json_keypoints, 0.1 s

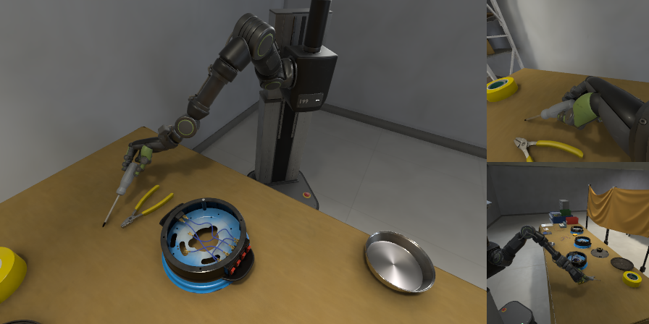R 342 -651 94, 56 -49 -67, -64 -77 2, 21, tips 16 29 113, 26 66 113, 7 68 115, -12 47 59, -26 44 54. Camera 909 -435 579, -73 16 -66, 20 98 2
{"arm": {"points": [274.3, -592.2, 174.3, 354.9, -635.3, 93.8, 328.3, -666.9, 94.7], "thumb": [16.4, 29.4, 113.3], "index": [25.7, 66.3, 113.3], "middle": [6.6, 67.6, 114.6], "ring": [-12.2, 46.7, 59.1], "little": [-25.7, 44.5, 54.0]}}

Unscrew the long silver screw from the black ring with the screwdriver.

{"arm": {"points": [277.6, -597.3, 184.9, 357.3, -647.0, 109.2, 340.4, -667.2, 109.1], "thumb": [17.2, 34.6, 112.4], "index": [25.5, 64.1, 113.4], "middle": [6.2, 64.8, 114.2], "ring": [-12.2, 47.2, 58.9], "little": [-25.5, 44.9, 53.6]}}
